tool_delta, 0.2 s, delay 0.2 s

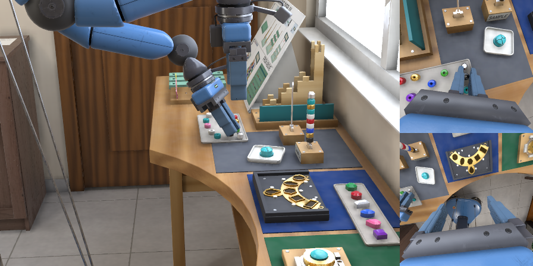R 60 326 1136, 2 100 0, 2 0 -100, 94. L 64 520 1435, 52 84 -19, -34 0 -94, 15. Base. Camera 553, -1 35 94, 100 3 0

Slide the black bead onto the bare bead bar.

R500500500 L559489458500500500485 B500500500
